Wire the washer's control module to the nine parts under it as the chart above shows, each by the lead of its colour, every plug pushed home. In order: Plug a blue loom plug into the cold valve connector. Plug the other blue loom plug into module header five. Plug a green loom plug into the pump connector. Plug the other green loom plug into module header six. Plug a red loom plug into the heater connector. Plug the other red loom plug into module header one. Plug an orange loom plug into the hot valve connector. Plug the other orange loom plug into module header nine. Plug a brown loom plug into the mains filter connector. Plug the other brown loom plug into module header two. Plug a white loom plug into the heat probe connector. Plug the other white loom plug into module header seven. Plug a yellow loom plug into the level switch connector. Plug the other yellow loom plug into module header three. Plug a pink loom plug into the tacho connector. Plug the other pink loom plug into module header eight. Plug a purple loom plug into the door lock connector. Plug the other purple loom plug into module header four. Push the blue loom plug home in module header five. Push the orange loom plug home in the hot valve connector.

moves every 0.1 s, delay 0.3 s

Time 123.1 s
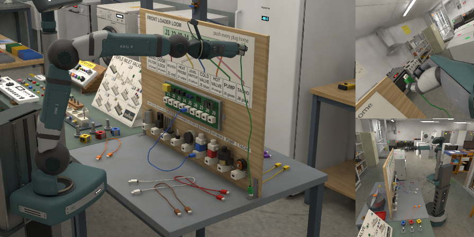C519 R551594698560524576579498438005t517532625i518560626m506545563e411588653

hold
hold
hold
hold
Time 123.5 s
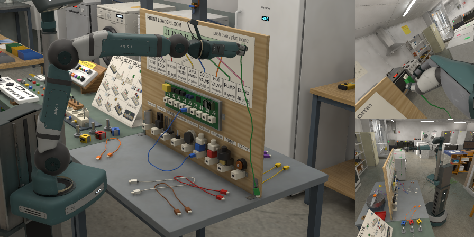C519 R551594697560524576579498438005t517532625i518560626m506545563e411588653

hold
hold
hold
hold
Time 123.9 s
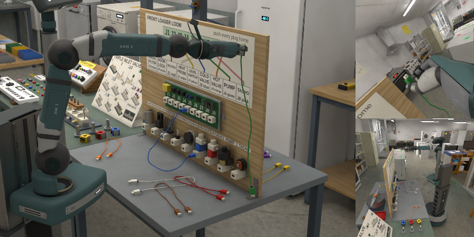C519 R551594697560524576579498438005t517532625i518560626m506545563e411588653

hold
hold
hold
hold
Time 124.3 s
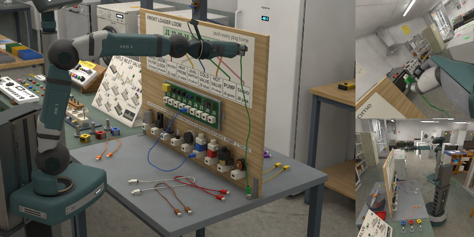C519 R551594697560524576579498438005t517532625i518560626m506545563e411588653

hold
hold
hold
hold
